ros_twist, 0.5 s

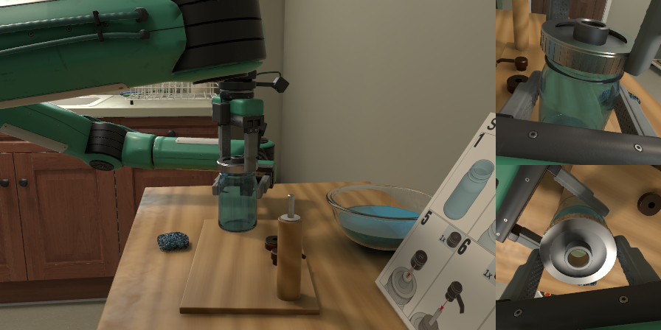R 625 -20 145, 0 1 -100, 17 -99 0, 77. L 627 -20 86, -61 -79 -11, -79 61 0, 76. Base. Camera 295 -799 343, 40 89 -24, 91 -41 1

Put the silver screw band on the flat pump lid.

right_twist: {linear: {x: 0.000, y: 0.003, z: -0.001}, angular: {x: 0.01, y: 0.00, z: -2.18}}
right_gripper: {position: 0.067}
left_twist: {linear: {x: 0.000, y: 0.000, z: 0.000}, angular: {x: 0.00, y: 0.00, z: 0.00}}
left_gripper: {position: 0.066}
cmd_vel: {linear: {x: 0.000, y: 0.000}, angular: {z: 0.000}}
